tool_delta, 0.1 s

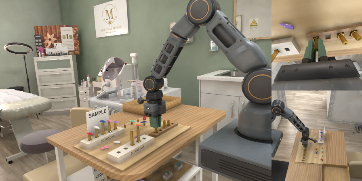R 71 332 885, 1 100 0, 67 0 74, 11. Base. Camera 391, -1 19 98, 100 5 0

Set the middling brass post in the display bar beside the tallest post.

R501500477500500500489 B500500500
